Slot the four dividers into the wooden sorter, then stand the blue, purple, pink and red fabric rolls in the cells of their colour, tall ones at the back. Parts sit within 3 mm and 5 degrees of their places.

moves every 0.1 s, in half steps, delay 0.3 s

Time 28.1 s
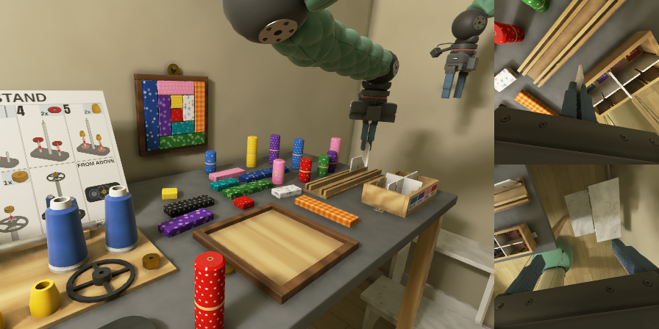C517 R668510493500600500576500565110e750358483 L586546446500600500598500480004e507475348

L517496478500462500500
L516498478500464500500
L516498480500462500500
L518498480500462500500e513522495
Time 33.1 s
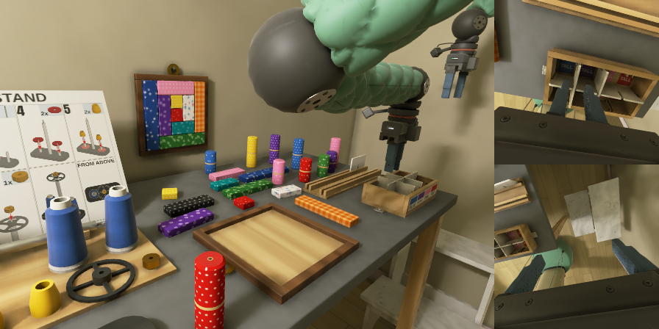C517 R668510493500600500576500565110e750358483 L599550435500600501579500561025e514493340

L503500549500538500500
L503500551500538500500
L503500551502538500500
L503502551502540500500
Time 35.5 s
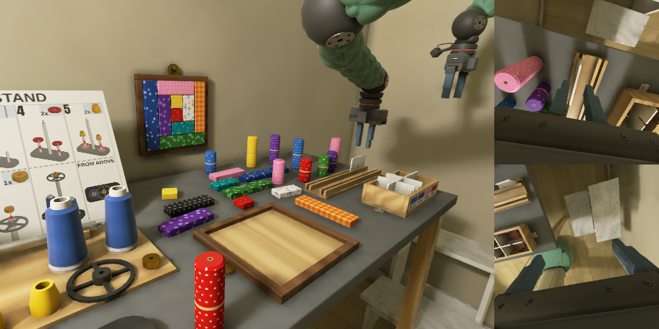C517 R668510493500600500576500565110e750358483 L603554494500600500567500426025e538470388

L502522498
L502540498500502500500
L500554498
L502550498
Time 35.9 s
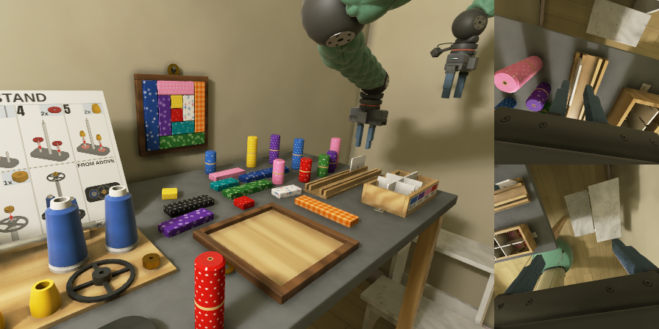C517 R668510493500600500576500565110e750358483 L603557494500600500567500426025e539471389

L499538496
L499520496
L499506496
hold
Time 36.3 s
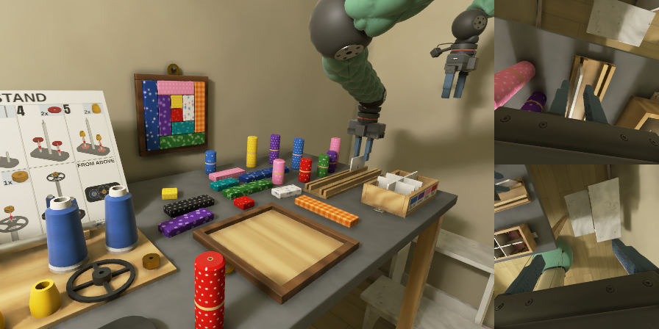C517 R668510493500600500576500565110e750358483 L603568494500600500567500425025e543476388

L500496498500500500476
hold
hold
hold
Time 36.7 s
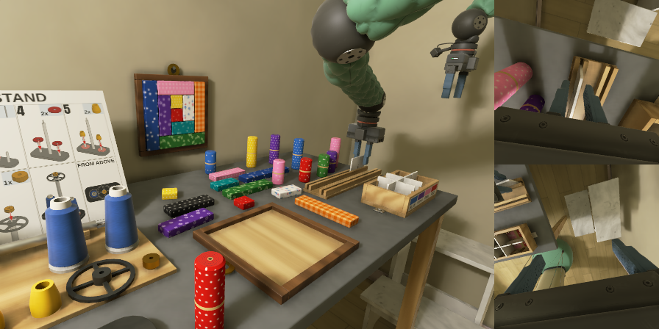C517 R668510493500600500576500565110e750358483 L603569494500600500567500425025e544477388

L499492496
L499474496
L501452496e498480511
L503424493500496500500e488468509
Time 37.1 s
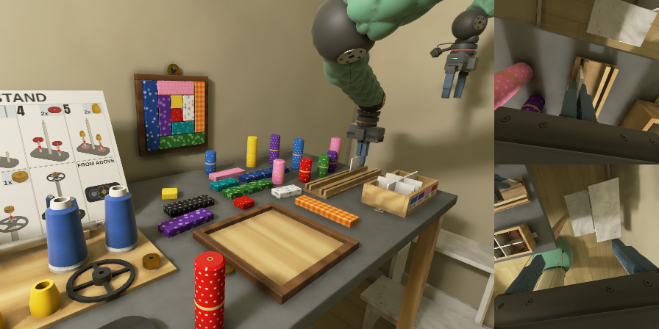C517 R668510493500600500576500565110e750358483 L603569494500600500567500425004e543477388

L503404487500490500500e481464506
L507414476500478500500e480474501
L510438463500466498500e481492490
L513468458500462498500
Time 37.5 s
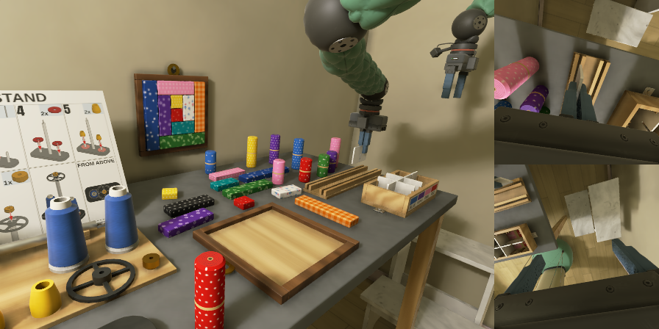C517 R668510493500600500576500565110e750358483 L603554493499600500569501428004e538470388

L513486458500462500500
L512498460500462500500
L512498460500462500500
L514500460498462500500
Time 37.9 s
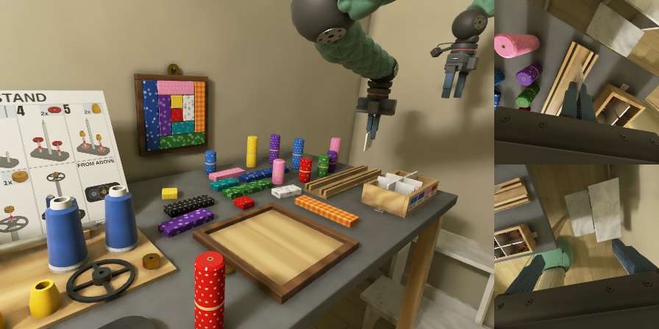C517 R668510493500600500576500565110e750358483 L606546485500600501586500449004e532470384

L513498458500462500500e501520487
L513498458500462500500e499520486
L513498458500462500500e500524484
L511498459500462500500e502526483
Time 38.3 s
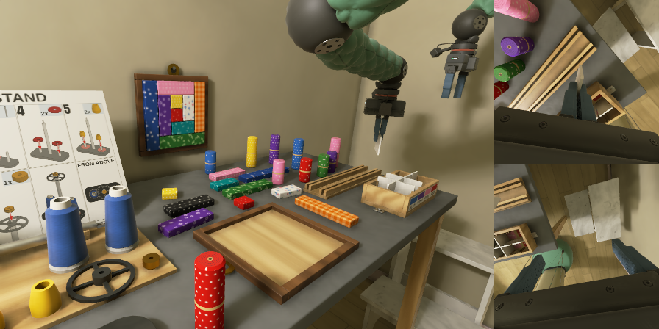C517 R668510493500600500576500565110e750358483 L609546477500600500597500476004e530475379

L512496460500462498500e502524483
L513498458500462498500
L511498459500462500500
L513498458500462500500
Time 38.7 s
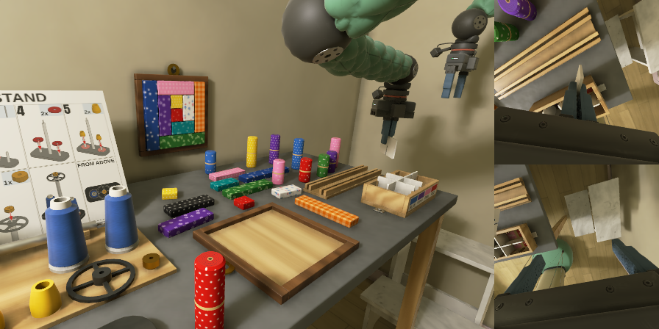C517 R668510493500600500576500565110e750358483 L611546469500600500600500505004e528480373

L514496460500464500500
L514496460500462500500
L513498458500462500500
L511502459500462500500
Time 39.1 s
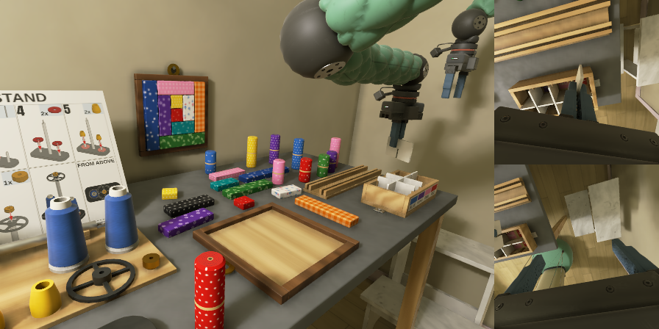C517 R668510493500600500576500565110e750358483 L614546460500600500594500534004e528486368

L510504463500466500500e507524484
L509508469500472500500
L507510478500480500500
L503506487500490500500
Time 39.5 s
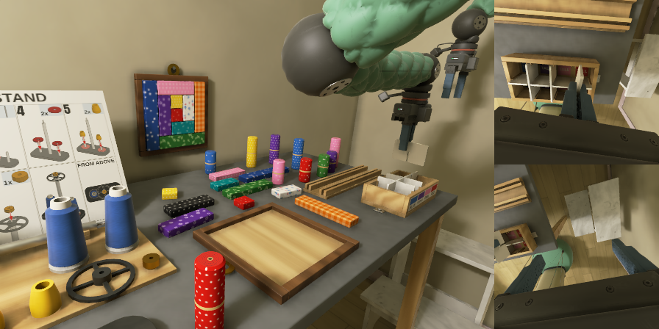C517 R668510493500600500576500565110e750358483 L617547452500600501581500559004e528492362

hold
hold
hold
L501506496502500502500
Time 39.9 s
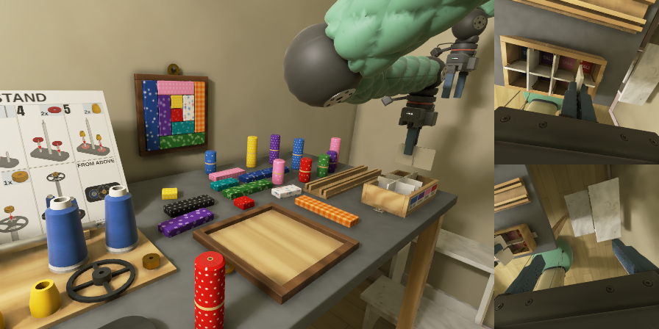C517 R668510493500600500576500565110e750358483 L618549449500600500575500566004e529495359

L501516496505500503500
L501518496508500508500
L500516498511500512500
L502514498512500509500
L501512496510500506500
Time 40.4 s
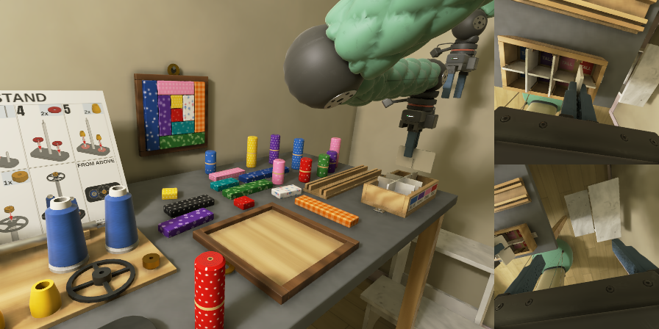C517 R668510493500600500576500565110e750358483 L618551449498600503575500566004e529496359

L499512496505500505500
L499514496
L503510495500500500500
L503504493497500497500
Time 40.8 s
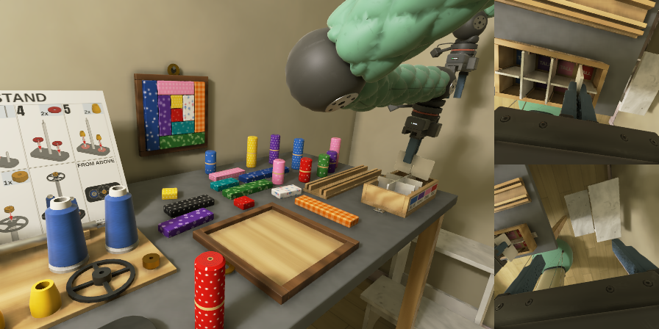C517 R668510493500600500576500565110e750358483 L618556449491599510575500566004e530497358

L501506496492500492500
L498512498487500489500e508500506
L498520500487500489500
L498528500492500492500
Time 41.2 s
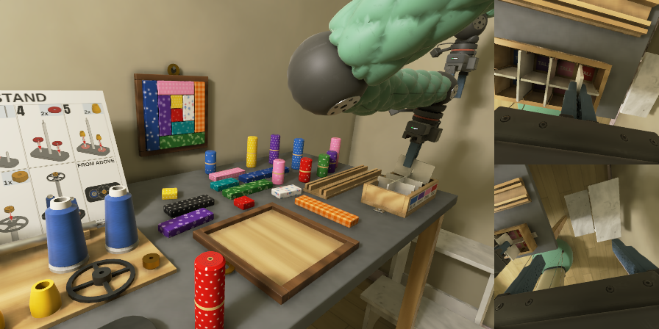C517 R668510493500600500576500565110e750358483 L618557448492599509575500566004e530498357

L498532500
L498532498
L500526498500500500500
L500518498
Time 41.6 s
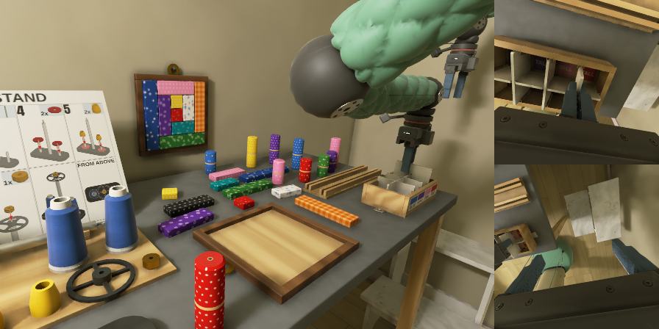C517 R668510493500600500576500565110e750358483 L618563449500600500575500566004e532500357

hold
L500500498
hold
hold
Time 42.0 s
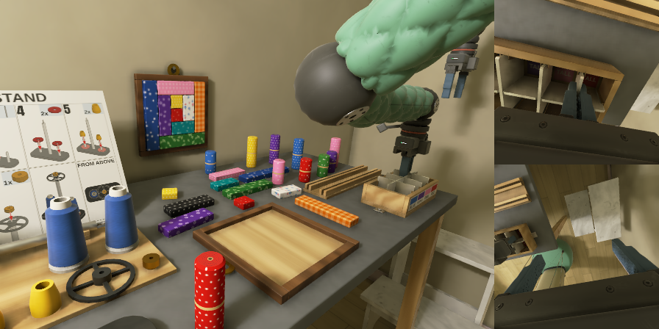C517 R668510493500600500576500565110e750358483 L618569449500600500575500566004e533501356

L502500498500500500521
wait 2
L499498496
L499484496
L499466496
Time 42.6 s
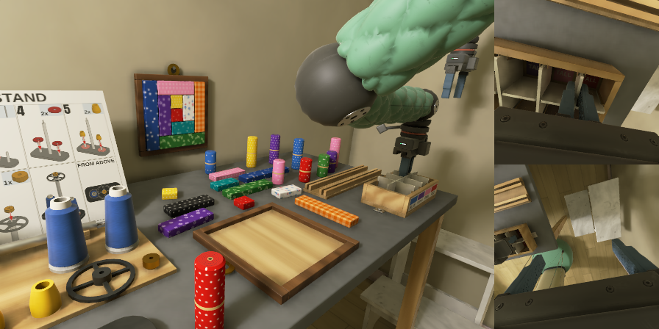C517 R668510493500600500576500565110e750358483 L618569449500600500575500566025e533502356

L500440498e490476519
L498414498e483466522
L474408504500502502528e473462516
L442428507502500502500e463462500
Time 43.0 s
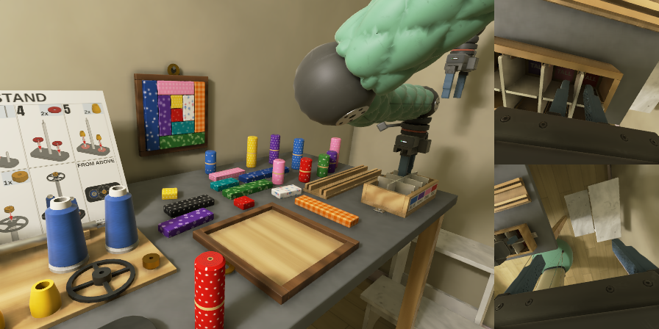C517 R668510493500600500576500565110e750358483 L618565449500600500575500566025e531499357

L413456514502500502500
L401482516502500502500
L393494518503500503500
L391500518503500503500
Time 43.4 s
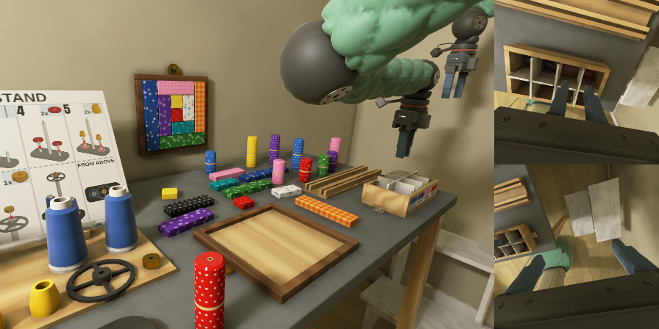C517 R668510493500600500576500565110e750358483 L609548451499600501575500566045e523491356

L393500518505500503500e467472479
L393498518505500503500e467470481
L395498518503500503500e472474484
L395500518503500503500e476478485
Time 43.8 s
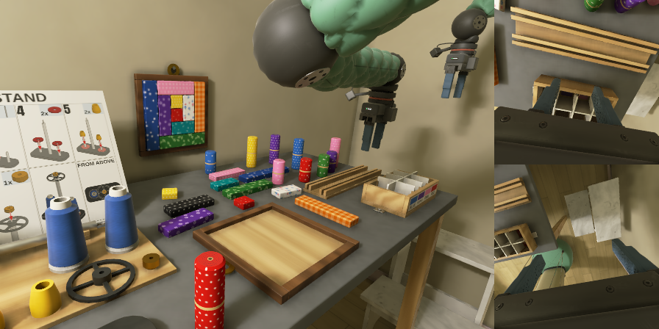C517 R668510493500600500576500565110e750358483 L586548456497600503575500566053e514485349

L391498518505500503500e478478486
L393498518505500503500
L395498516505500503500
L391498516503500505500
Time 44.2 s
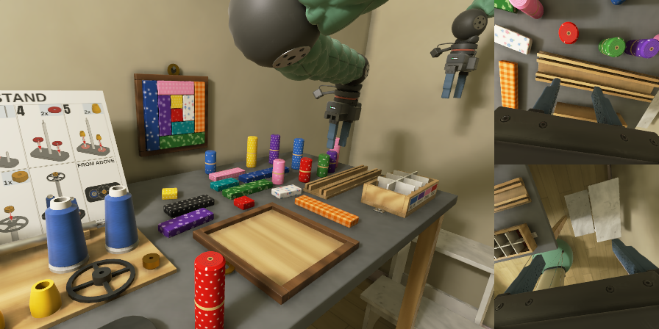C517 R668510493500600500576500565110e750358483 L562548460495600506575500566053e507479344

L391498518503500505500
L396498520505500503500e491482504
L395500518505498503500e491480506
L395498516
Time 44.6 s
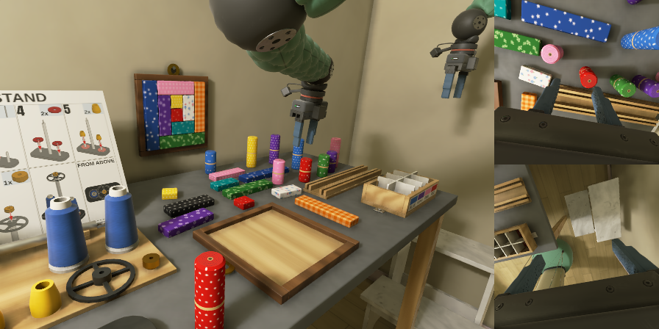C517 R668510493500600500576500565110e750358483 L538548465492599508575500566053e503476340

L393496518505500503500
L395498518505500505500
L395500518
L393498518505500503500e507486531
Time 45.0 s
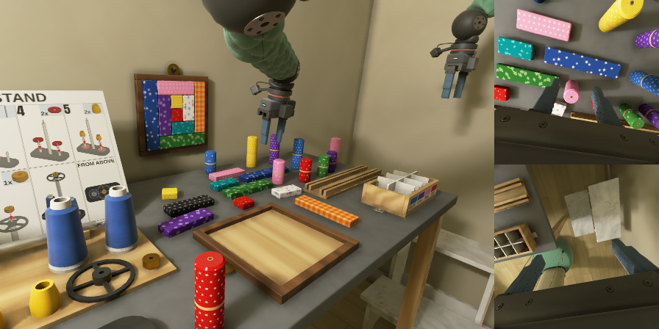C517 R668510493500600500576500565110e750358483 L512549470490599511575500566053e500472339

L395500518505500503500
L397502517505500505500
L413506514
L436508508503500503500
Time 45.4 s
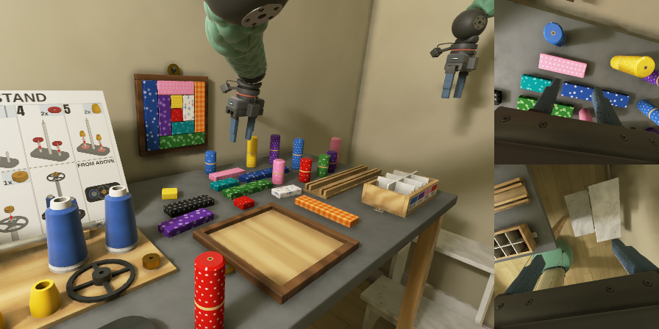C517 R668510493500600500576500565110e750358483 L491549474489598514575500566053e500468342

L464508504
L485504499
hold
hold
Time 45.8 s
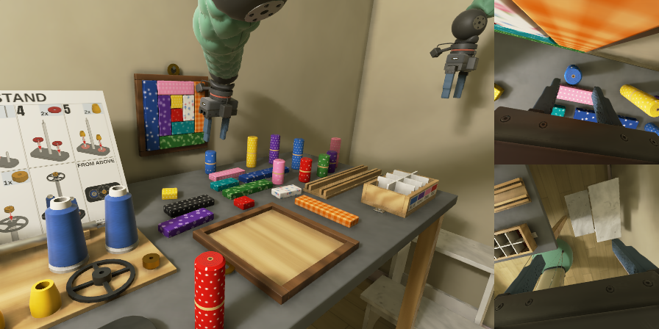C517 R668510493500600500576500565110e750358483 L474551477487598516575500566053e501468346

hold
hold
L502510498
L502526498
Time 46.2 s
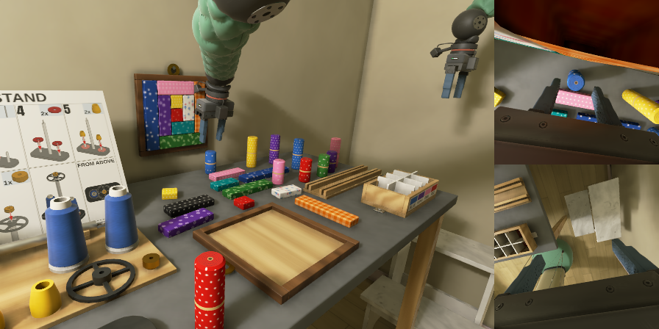C517 R668510493500600500576500565110e750358483 L474552477486598516575500566053e501468346

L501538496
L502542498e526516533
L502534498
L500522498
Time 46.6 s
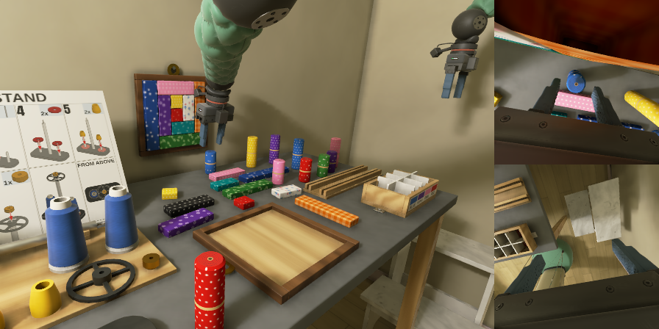C517 R668510493500600500576500565110e750358483 L474557477486598516575500566053e503471347

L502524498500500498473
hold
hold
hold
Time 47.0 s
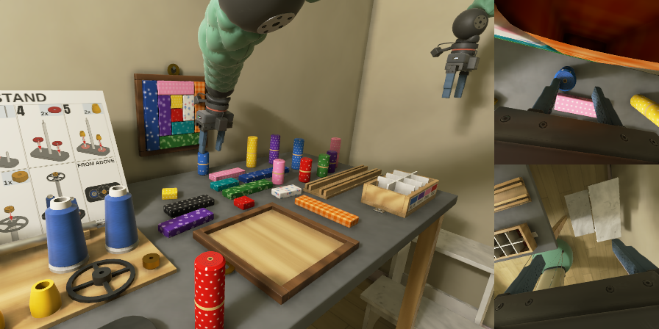C517 R669510493500600500576500565110e750358483 L473560477485598515575502567054e505471349

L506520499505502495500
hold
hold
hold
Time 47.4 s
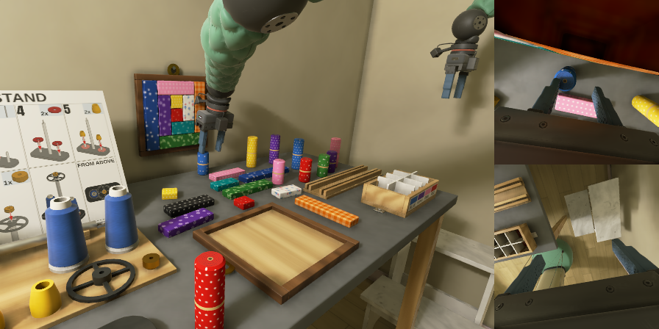C517 R668510493500600500576500565110e750358483 L473560477484598514574503567054e505471349

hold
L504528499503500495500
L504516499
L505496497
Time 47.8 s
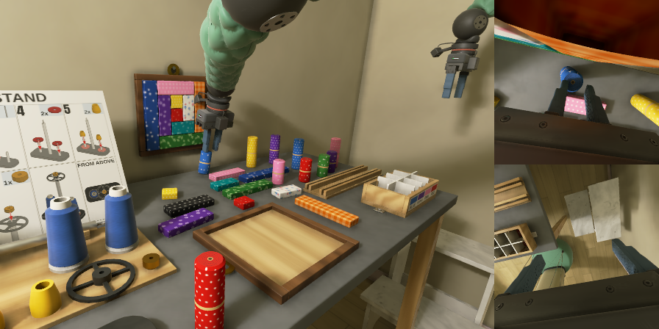C517 R669510493500600500576500565110e750358484 L473559477484598515575502566028e505471349

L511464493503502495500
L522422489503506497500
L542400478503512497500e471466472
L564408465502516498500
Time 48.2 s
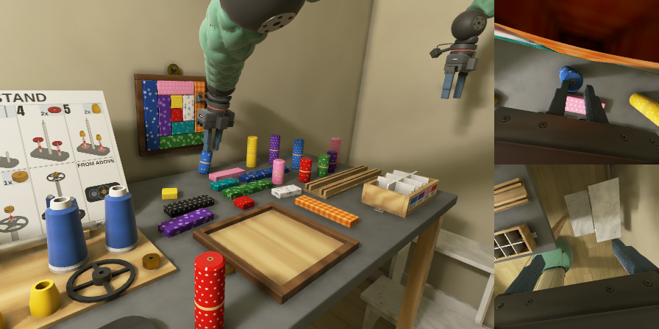C517 R668511494500600500576500565110e750358483 L474557477486598515575501566026e503470347

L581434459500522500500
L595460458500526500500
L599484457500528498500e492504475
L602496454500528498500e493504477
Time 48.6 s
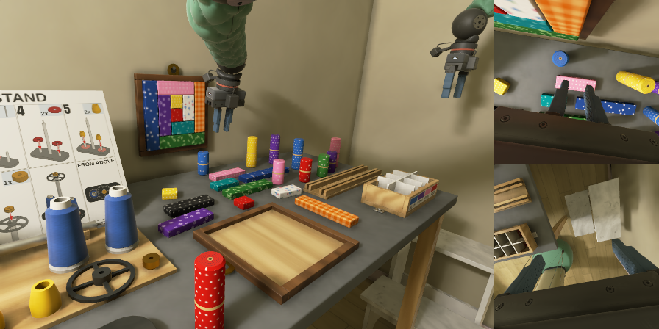C517 R668510493500600500576500565110e751358483 L487539471488598518583500556026e495464336

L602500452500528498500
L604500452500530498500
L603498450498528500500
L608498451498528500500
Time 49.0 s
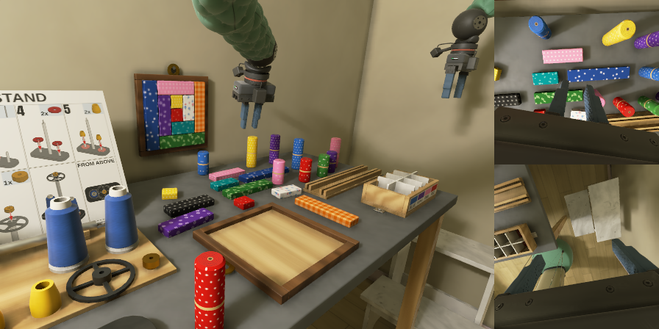C517 R668510494500600500576500565110e750358483 L509537462492598520593500538026e492465327

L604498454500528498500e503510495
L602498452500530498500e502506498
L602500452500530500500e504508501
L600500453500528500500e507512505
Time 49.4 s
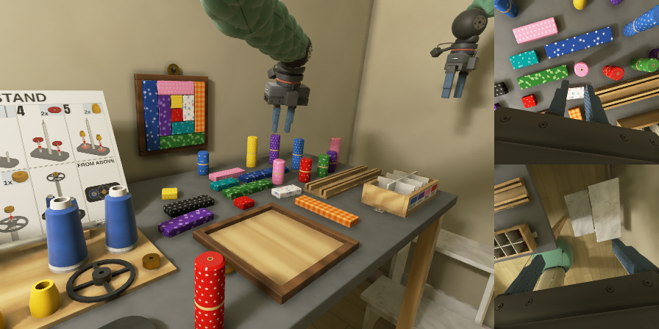C517 R668510493500600500576500565110e750358483 L532537452496598521599500517026e492467322

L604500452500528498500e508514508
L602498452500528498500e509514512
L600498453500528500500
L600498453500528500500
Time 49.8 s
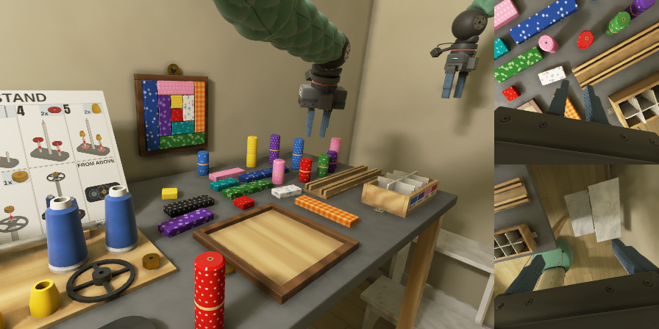C517 R668510493500600500576500565110e750358483 L557538441501598521600500492026e492468321

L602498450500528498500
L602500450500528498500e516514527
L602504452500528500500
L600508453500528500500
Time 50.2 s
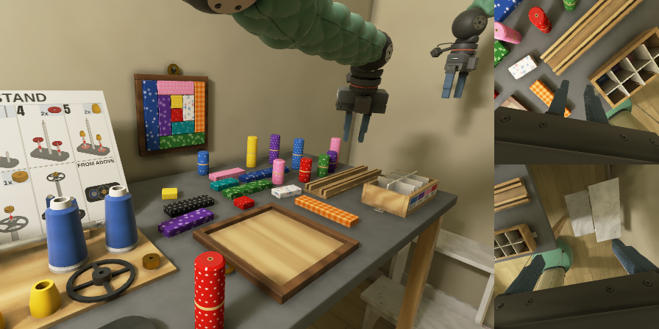C517 R668510493500600500576500565110e750358483 L576537432505598521597500474026e494472323

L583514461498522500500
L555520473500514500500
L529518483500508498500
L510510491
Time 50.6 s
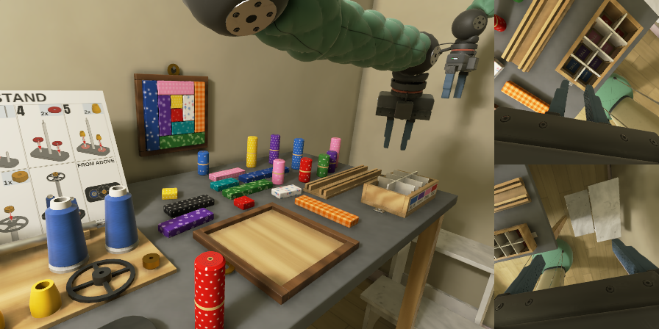C517 R668510493500600500576500565110e750358483 L597540423509598519590501456026e499476329

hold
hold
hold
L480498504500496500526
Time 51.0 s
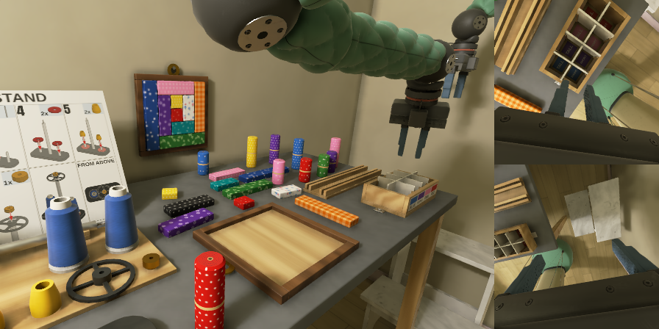C517 R668510493500600500576500565110e750358483 L601543421510598518588500452026e500479329

L458498514500490500500e488486492
L430500526500482500500e484482483
L409504535500476500500e485484477
L398504537500474500500e485484477
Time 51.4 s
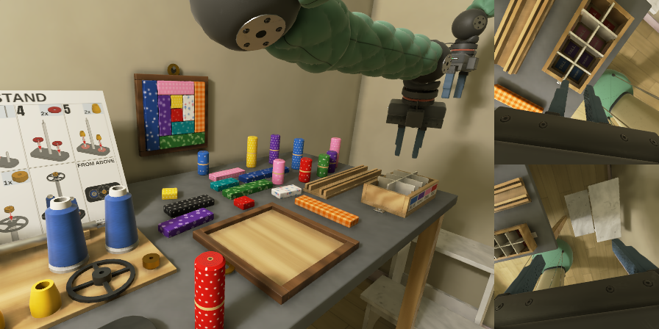C517 R668510493500600500576500565110e750358483 L597543423509598519590500456045e499477328

L396502540502472502500e485486481
L396502540500472502500e489488486
L398502539500474500500e492488492
L400504539500474500500e495490495
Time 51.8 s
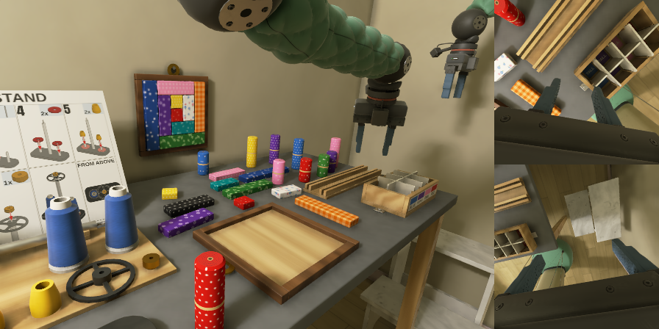C517 R668510493500600500576500565110e750358483 L576544431506598520596500474052e495474322

L398504537502472502500e498494500
L396504538502472502500e498496502
L398502537500474500500e500496510
L398502539500474500500e502496516
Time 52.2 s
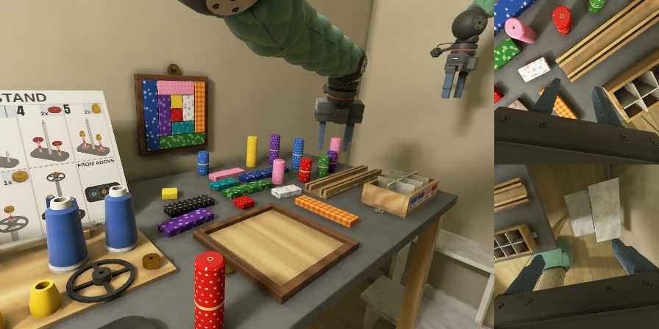C517 R668510493500600500576500565110e750358483 L553545441501598521600500494052e493471319

L400502539500474502500e504498520
L398502539500472502500e505498523
L398502537502472500500e506498527
L398502537502474500500e509502531
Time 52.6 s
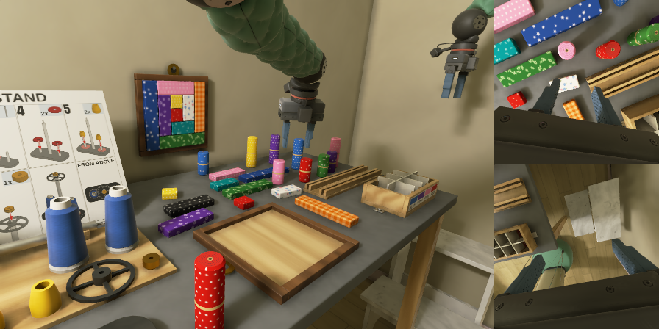C517 R668510493500600500576500565110e750358483 L531547450497598520599500514052e492470320

L396502538500472502500e511500539
L398502537500472502500e513498546
L400502539500474502500e516498552
L398502537500474502500e521500557
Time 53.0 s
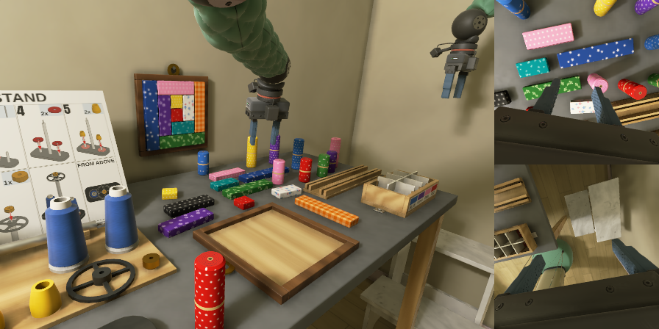C517 R668510493500600500576500565110e750358483 L508548459493598519594500535052e493469325

L400502537502474500500e522500563
L402504537502474500500
L406506536500474502500
L426508527500480502500
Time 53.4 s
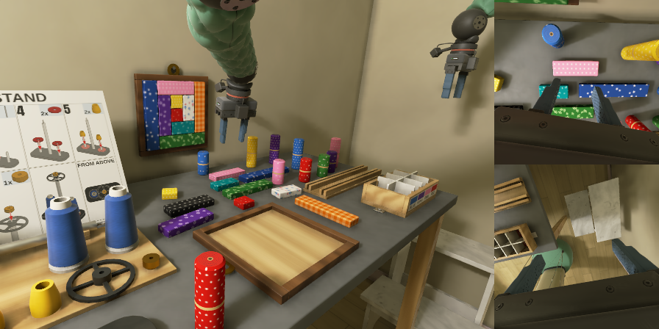C517 R668510493500600500576500565110e750358483 L485549468490598518585499553052e496467334

L452508515500488502500
L477504505500494502500
hold
hold
